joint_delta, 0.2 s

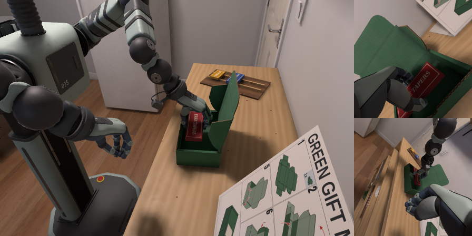R joints 166 74 33 126 52 -23 -89, 408 -260 1030, 9 -1 -100, 56 83 4, 0, tips 11 36 103, 19 42 105, 4 42 105, -11 42 102. L joints 122 -7 57 85 61 4 7, 555 -38 953, 3 1 -100, -100 -8 -3, 45, tips 13 -10 104, 17 -67 105, 3 -67 105, -10 -67 102. Torso joints 704. Base. Camera 636 -586 1399, -20 77 -60, 97 22 -4

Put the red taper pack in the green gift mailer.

R501501500500501500499500t499502500i500498500m500499500r500500500 L468490477480478521496485t500485498i501509499m500504500r500503500 B500500500
